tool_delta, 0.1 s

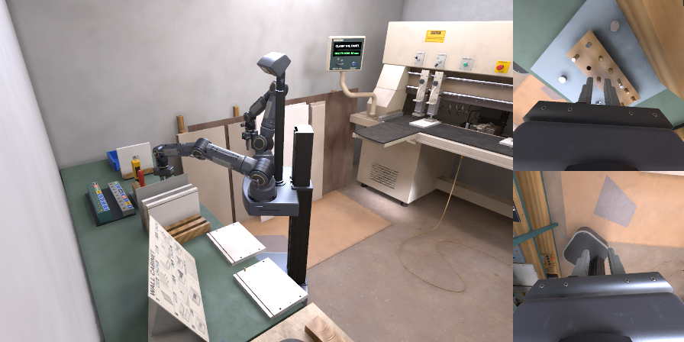R -50 791 2032, 0 100 0, 73 0 69, 34. L -554 884 1655, 0 100 0, -98 0 19, 20. Base. Camera 946, 0 43 90, 100 1 0

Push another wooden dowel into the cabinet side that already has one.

L501500512501500500480 B500500500
